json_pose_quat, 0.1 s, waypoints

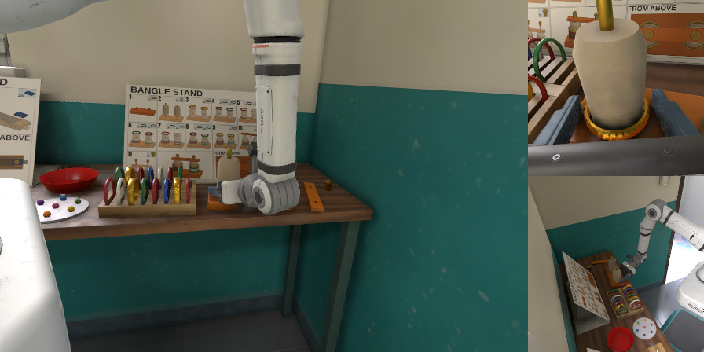R 550 259 42, 18 93 -31, 98 -19 0, 77. Base. Camera 164 -290 302, 64 70 -32, 75 -66 7
{"arm": {"position": [0.550, 0.259, 0.042], "rotation": [0.373, -0.627, -0.514, -0.452], "gripper": 0.077}, "base": [0.000, 0.000, 0.000]}

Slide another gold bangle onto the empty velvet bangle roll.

{"arm": {"position": [0.547, 0.249, 0.057], "rotation": [0.370, -0.629, -0.514, -0.451]}}
